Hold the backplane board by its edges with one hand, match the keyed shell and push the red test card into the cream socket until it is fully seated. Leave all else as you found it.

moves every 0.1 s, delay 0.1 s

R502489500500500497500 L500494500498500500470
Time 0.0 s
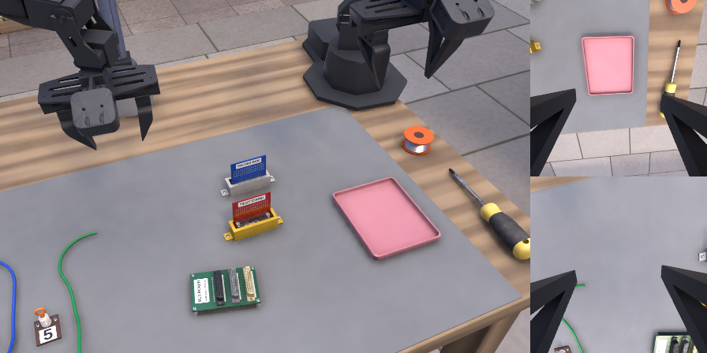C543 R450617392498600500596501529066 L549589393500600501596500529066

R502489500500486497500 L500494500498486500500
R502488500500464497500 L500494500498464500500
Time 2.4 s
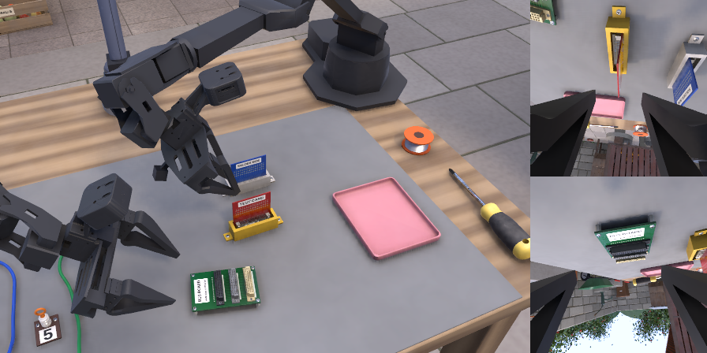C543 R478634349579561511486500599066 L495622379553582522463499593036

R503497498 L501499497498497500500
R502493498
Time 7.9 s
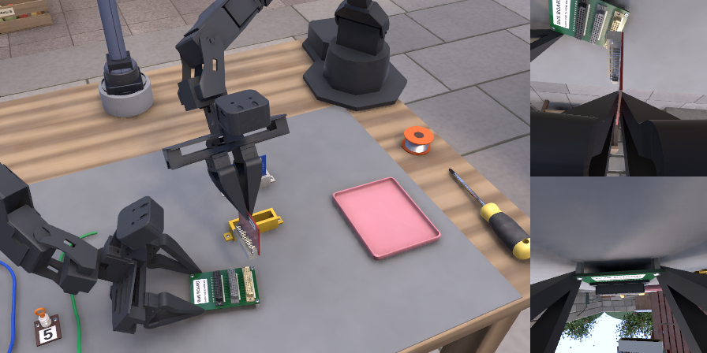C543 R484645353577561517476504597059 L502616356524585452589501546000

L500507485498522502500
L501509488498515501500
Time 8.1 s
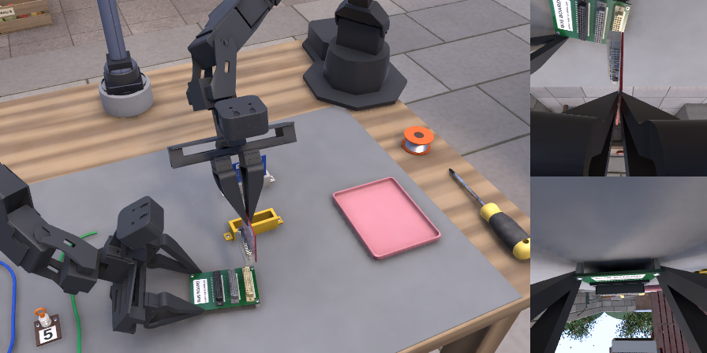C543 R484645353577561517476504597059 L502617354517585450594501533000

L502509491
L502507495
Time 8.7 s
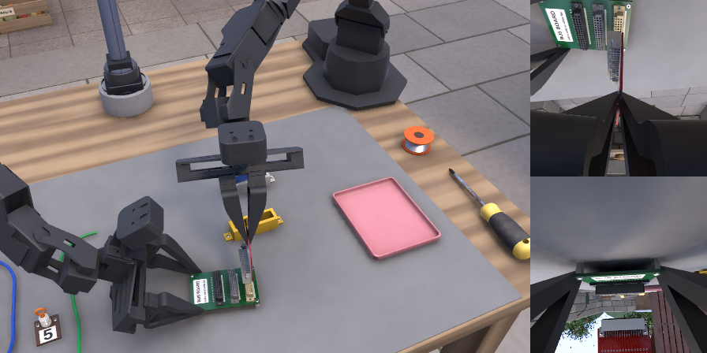C543 R484645353577561517476504597059 L502622351509584447598502520000

L502503498
L503509498499500501500
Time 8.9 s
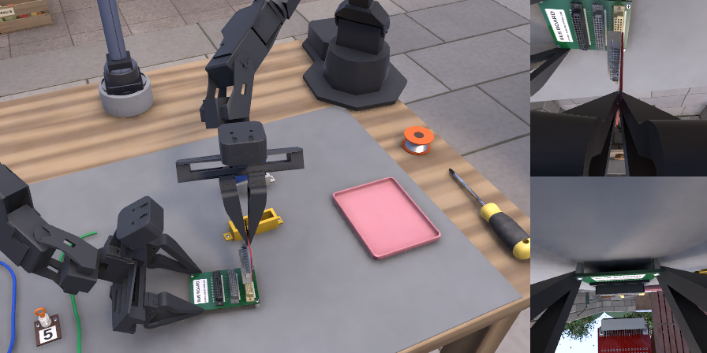C543 R484645353577561517476504597059 L502622351509584447598502520000

L504513498
L504512498
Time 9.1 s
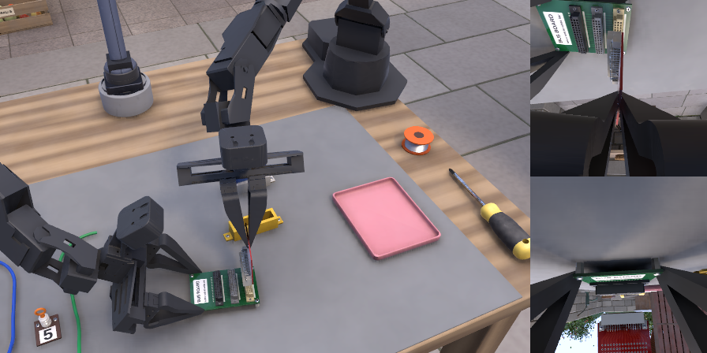C543 R484645353577561517476504597059 L502624351509585447598502520000

L503509498498499501500
L502506499
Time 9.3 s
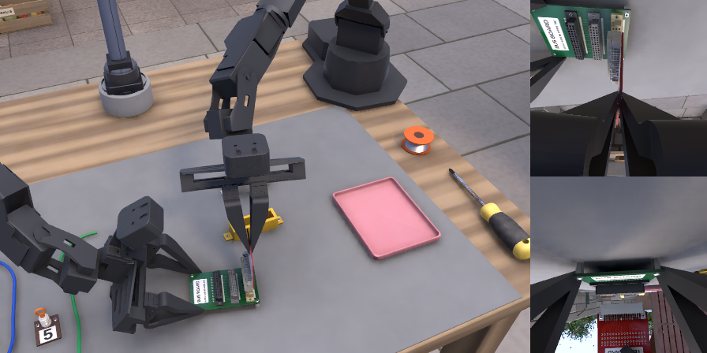C543 R484645353577561517476504597059 L503627351509585447598502520000

L502503499
hold
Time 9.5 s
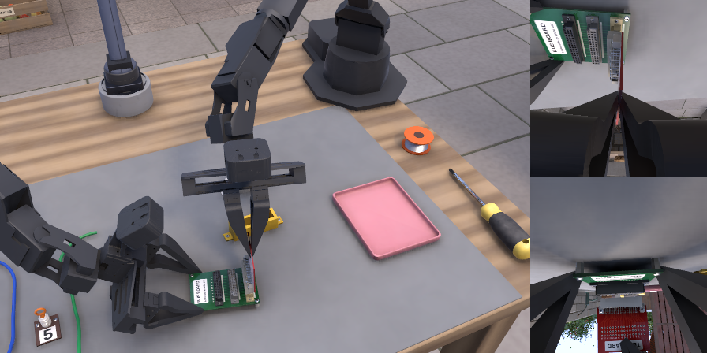C543 R484645353577561517476504597059 L503628351509584447598503521000

hold
hold
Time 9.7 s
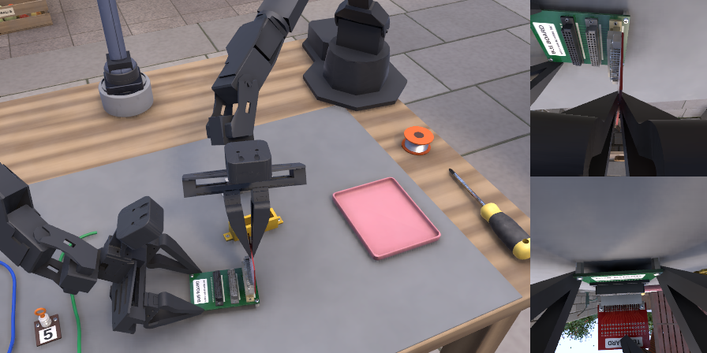C543 R484645353577561517476504597059 L503629351509584447598503521000

L501498498
L501499498
L501500498
L501501498
L501502498
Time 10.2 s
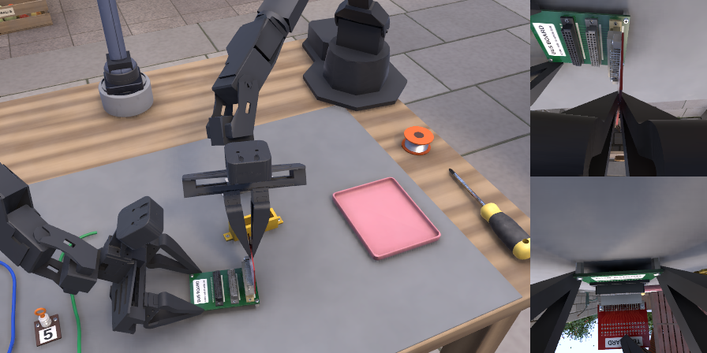C543 R484645353577561517476504597059 L503629351509584447598503521000

L501503498
hold
hold
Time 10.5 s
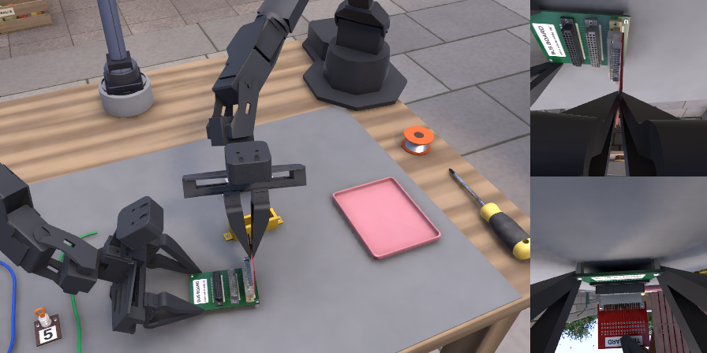C543 R484645353577561517476504597059 L503629351509584446598503521000

L504514500503499501500
L506524501506499501500
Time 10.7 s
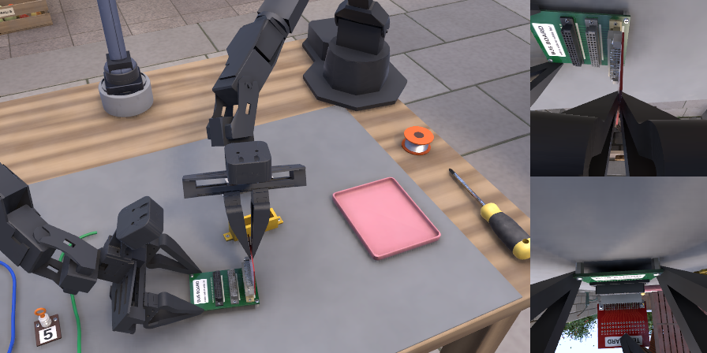C543 R484645353577561517476504597059 L503629351509584446598503521000

L508529501508498501500
L509533502509498500500
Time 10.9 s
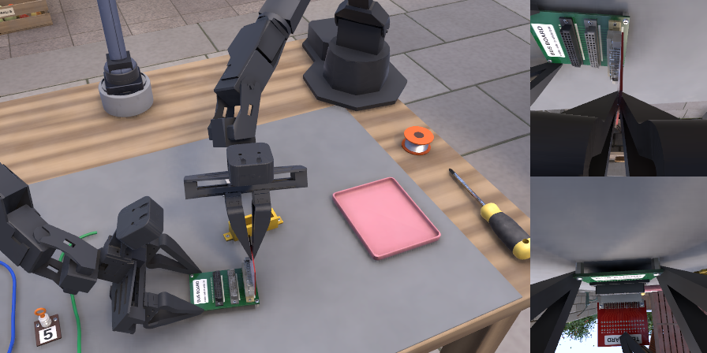C543 R484645353577561517476504597059 L503629351507585447598504521000

L509533503
L507533506
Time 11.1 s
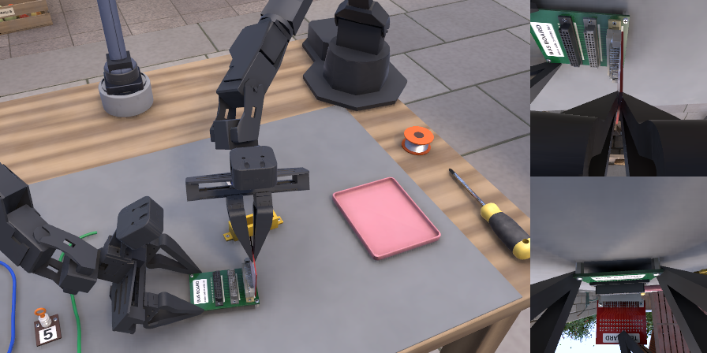C543 R484646353577561517476504597059 L504630350507585448598505521000

L502537514508499497500
L497542522508499496500
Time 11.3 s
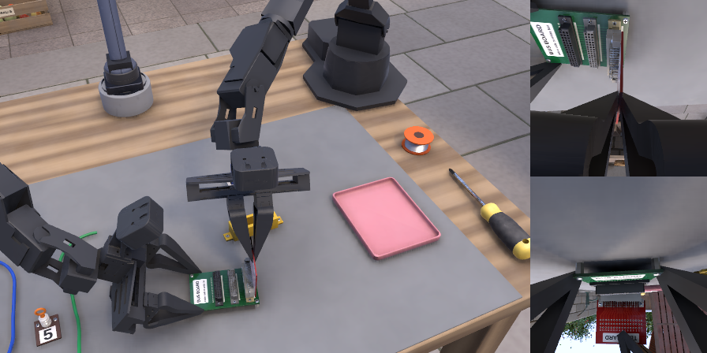C543 R484646353577561517476504597059 L504630350506585448598505521000

L493544527508500495500
L490546531
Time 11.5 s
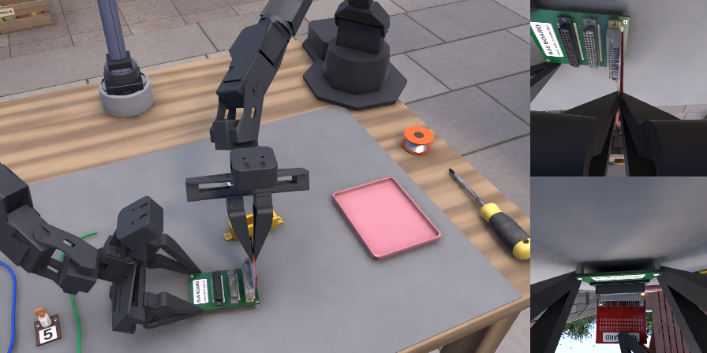C543 R484646353577561517476504597059 L504630350508585447597505522000

L490544531510501496500
L491542527
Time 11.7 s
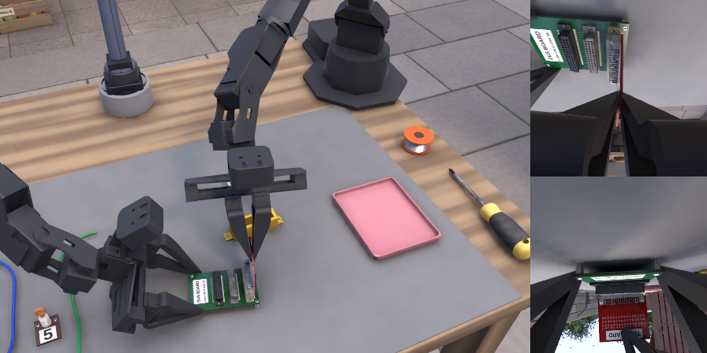C543 R484646353577561517476504597059 L504631351509584446598504522001

L496538519511501498500
L501535510511500499500
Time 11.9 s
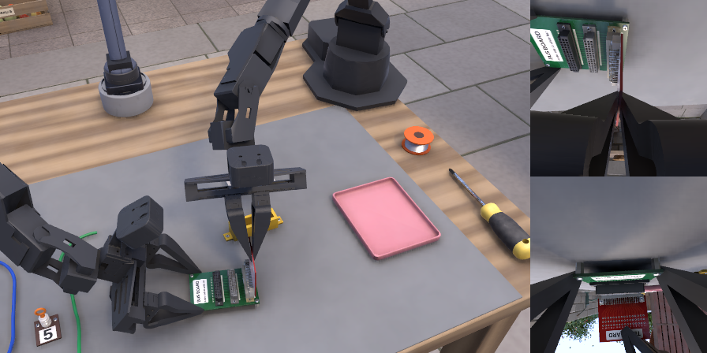C543 R484646353577561517476505597059 L504631351509584446598503522000

L505533505511500500500
L508531501510499500500
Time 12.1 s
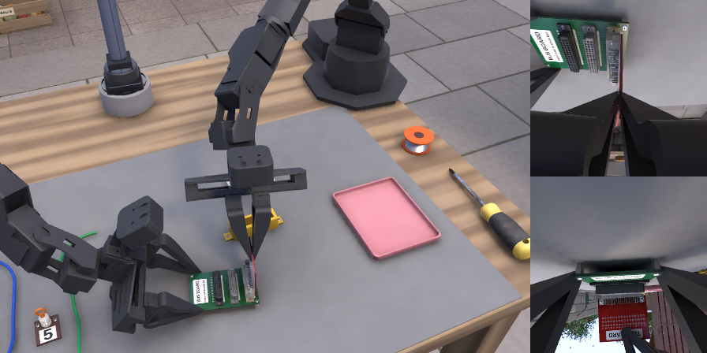C543 R484646353577561517476504597059 L503631351508584447598504521000

L509531501
L508532503
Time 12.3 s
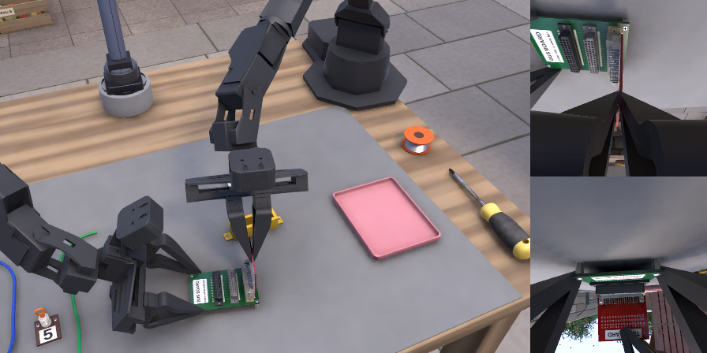C543 R484646353577561517476504597059 L503631351507585449598505521000

L504535510508498497500
L498539519509499497500
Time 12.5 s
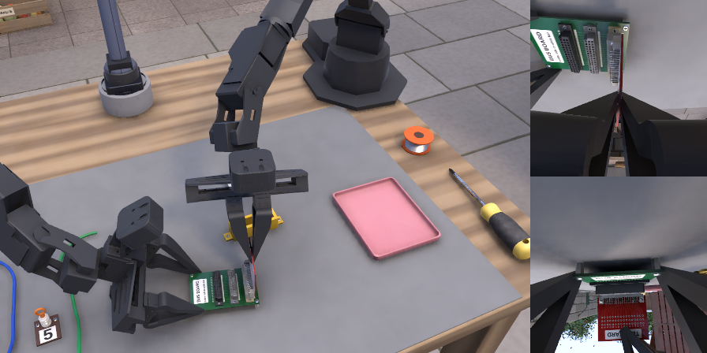C543 R484646353577561517476504597059 L503631351507586449598505520000

L495541523510499496500
L492543527511500496500
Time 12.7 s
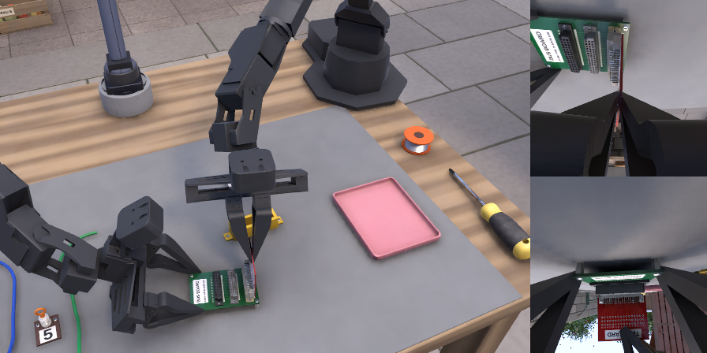C543 R484646353577561517476504597059 L503631351507586449598504521000

hold
hold
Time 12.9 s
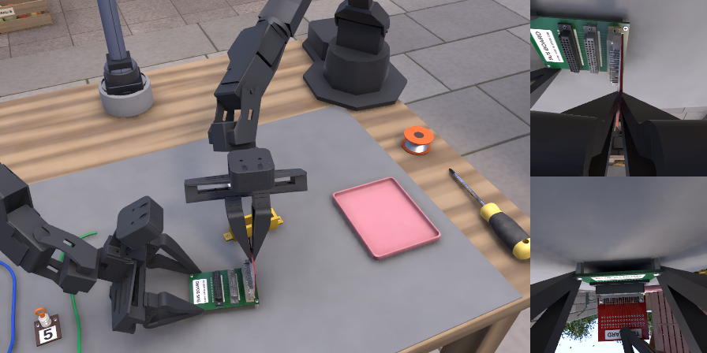C543 R484646353577561517476504597059 L503631351508585448598504521000

hold
L493521517507501499500
L494499507502501500500
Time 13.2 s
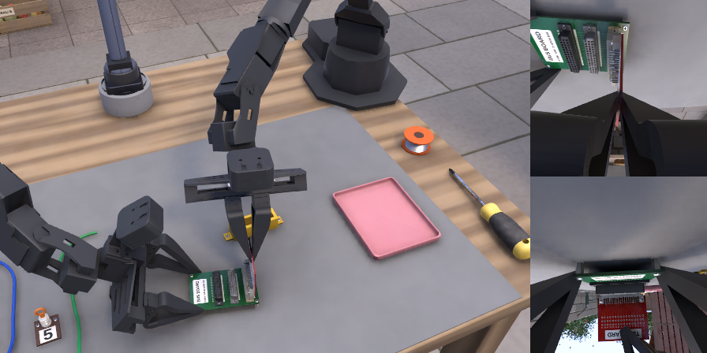C543 R484645353577561517476505597059 L503631351508585448598504521000

L495483501498501501500
L495470495495501502500
L495467494494501502500
L495466493
L496466493
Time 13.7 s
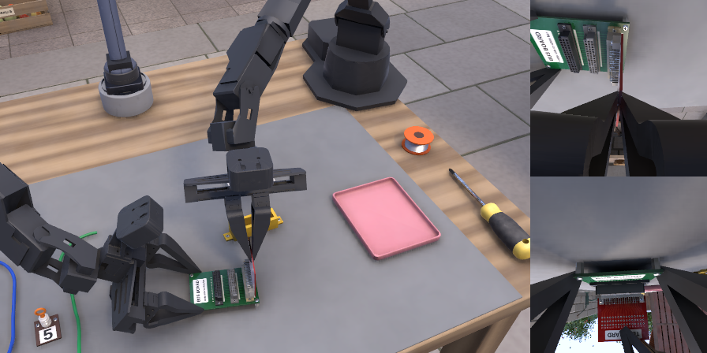C543 R484645353577561517475504597059 L503631351508585448598503521000

hold
hold
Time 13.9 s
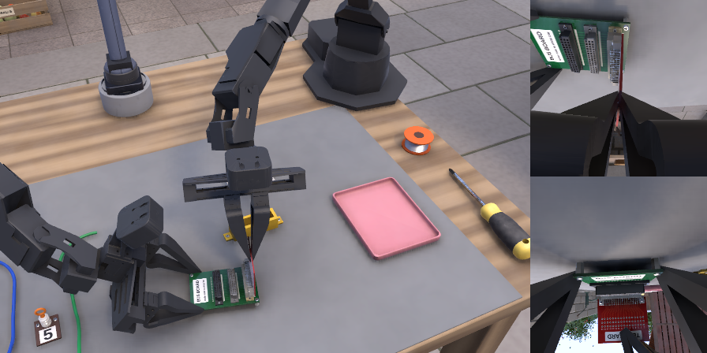C543 R484645353577561517475504597059 L503630351508585449598503521000

R499494498499500500510 L497468493493501503523
hold
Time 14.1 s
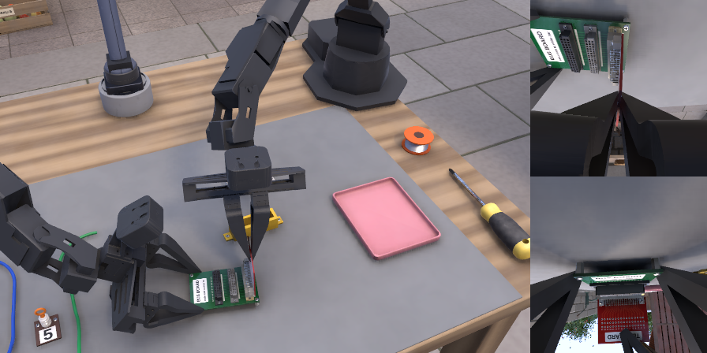C543 R484645353577561517476504597059 L503630351508585449598503521000

hold
L497469494
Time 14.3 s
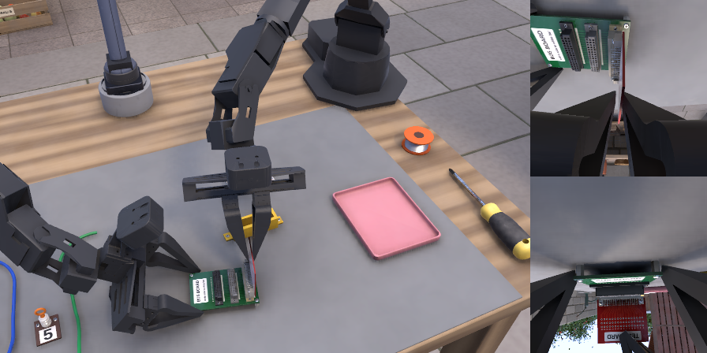C543 R483646353577562517475505597066 L503630351508585448598503521009

hold
hold
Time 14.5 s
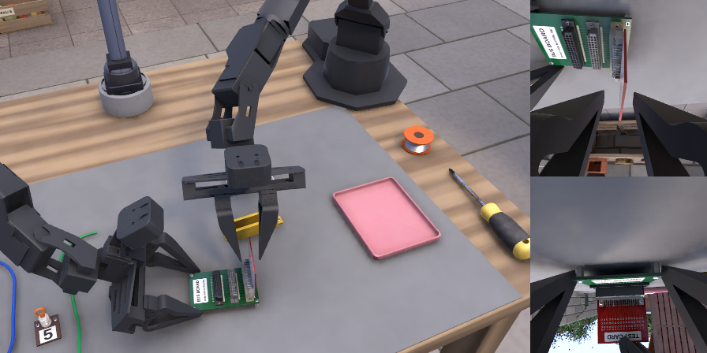C543 R483646353577562517475505597066 L503630351508585448598504520023

R500488498 L497470495495500502516
R498470498499500497500 L497466498
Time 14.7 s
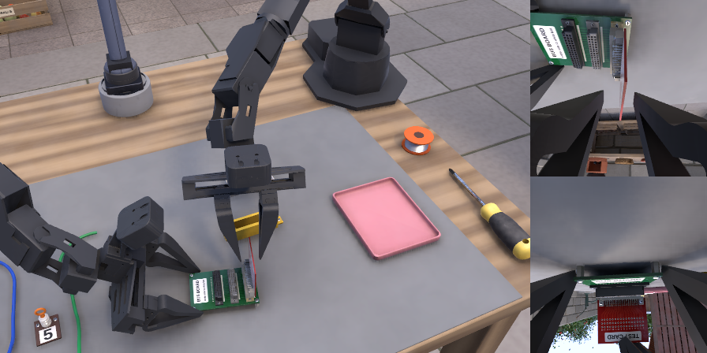C543 R483646353577562517475504597066 L503630351508585448598504520023

R494450498498500495500 L496460501496500503500
R484435497 L495453505
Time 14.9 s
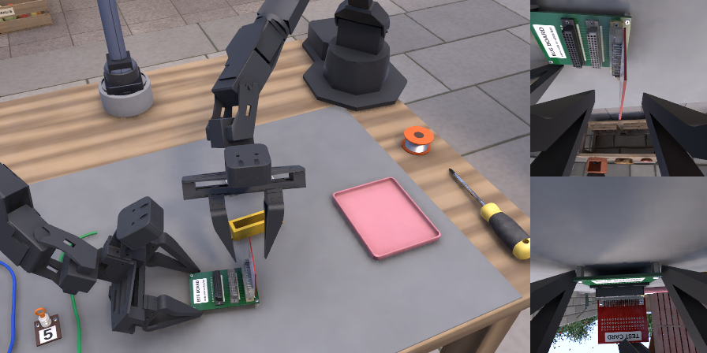C543 R483646353576562517475504597066 L503629351508585448598503521039

R476423494 L494447507495501504500
R472424492497500494500 L494441508
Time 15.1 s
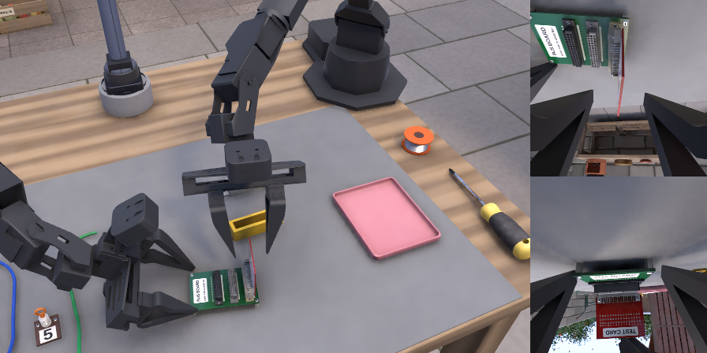C543 R481643354576562517475503597066 L503627352508586449598503521039

R471435492 L495438509
R479450493 L496438508
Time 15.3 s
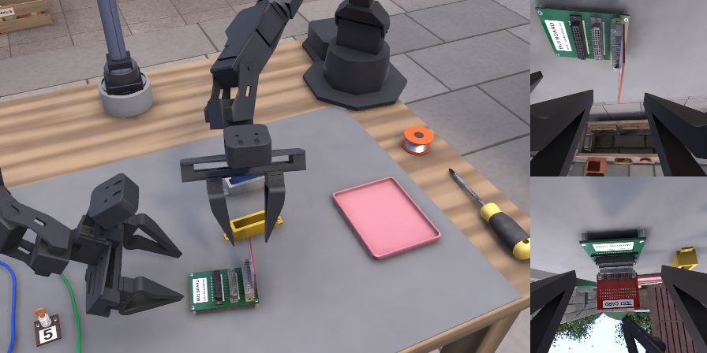C543 R475634353577561517475504597066 L502622354507586449598504520039

L496441506495501503500
R496468497 L496450503
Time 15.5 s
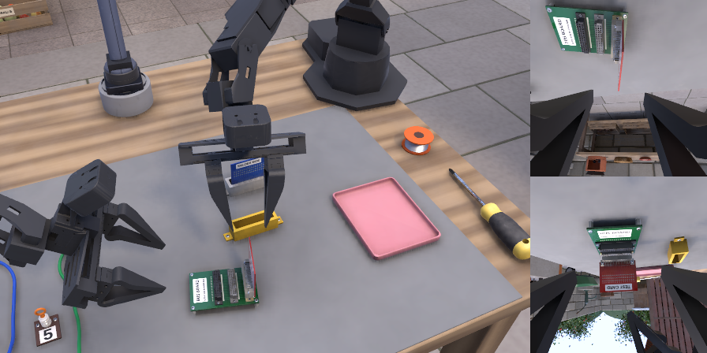C543 R472630352577561517475504597066 L502618355507586449598504520039

hold
hold
